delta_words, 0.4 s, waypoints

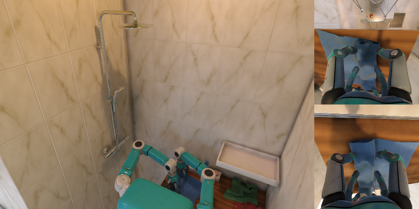R 204 1294 1148, 14 99 -7, 28 -11 -95, 59, tips 0 -36 123, 36 0 123, 0 36 123, -36 0 124. L 128 1292 1013, 16 98 -8, -95 13 -29, 59, tips 0 36 123, 36 0 123, 0 -36 123, -36 0 123. Base. Camera 1357, 0 49 87, 100 0 0

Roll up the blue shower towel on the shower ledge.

R right 18 down 19 near 10 tipaway 11 tipleft 21 open 6t500496500i503500500m500503500r496500500 L right 24 down 22 near 4 tipaway 11 tipleft 21 open 6t500503500i503500500m500496500r497500500
